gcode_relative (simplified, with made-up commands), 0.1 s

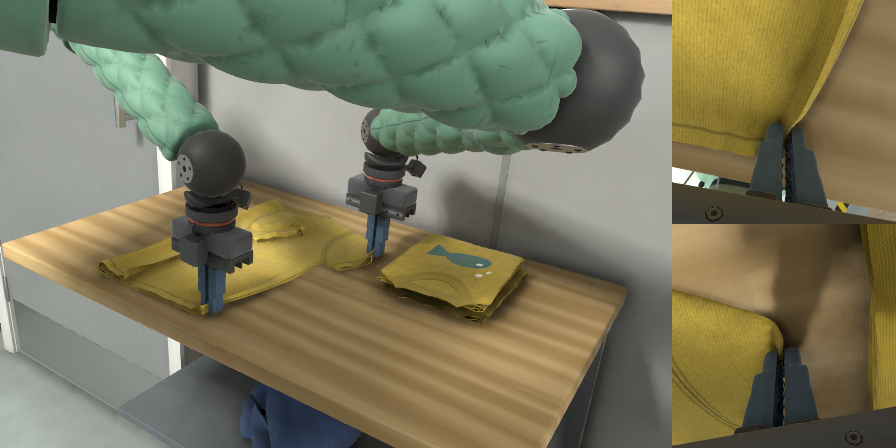R 862 -169 842, 0 3 -100, 1 -100 -3, 4. L 556 -80 835, 0 3 -100, 1 -100 -3, 5. Base. Camera -14 -658 1283, 78 51 -37, 56 -82 5

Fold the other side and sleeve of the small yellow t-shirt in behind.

T1 G91 G1 X-0.4 Y2.3 Z7.3 A0.0 B0.0 C0.0 S5.2
T2 G91 G1 X-0.1 Y0.5 Z2.2 A0.0 B0.0 C0.0 S5.8
